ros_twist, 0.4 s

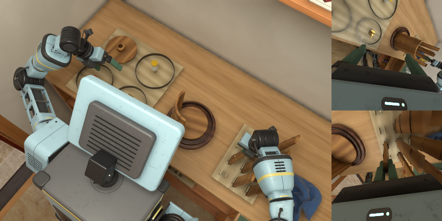R 456 -333 1088, 0 7 -100, 0 -100 -7, 10. L 393 310 1217, 25 -42 -87, 26 -84 48, 110. Base. Camera 22 -234 2292, 30 21 -93, 57 -82 0

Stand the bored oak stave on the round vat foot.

right_twist: {linear: {x: 0.000, y: -0.003, z: 0.046}, angular: {x: 0.00, y: 0.00, z: 0.00}}
right_gripper: {position: 0.000}
left_twist: {linear: {x: 0.000, y: 0.000, z: 0.000}, angular: {x: 0.00, y: 0.00, z: 0.00}}
left_gripper: {position: 0.110}
cmd_vel: {linear: {x: 0.000, y: 0.000}, angular: {z: 0.000}}
